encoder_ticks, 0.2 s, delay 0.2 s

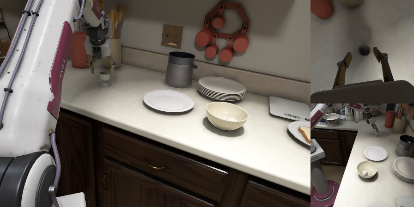R joints 18 43 68 1 39 -1, 746 -232 81, 48 -15 -87, -30 -96 0, 80. Camera -266 -109 413, 83 -34 -44, -33 -94 9
2251,2535,2821,2055,2495,2037,80

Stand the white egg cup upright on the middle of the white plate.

2260,2594,2775,2062,2480,2023,80
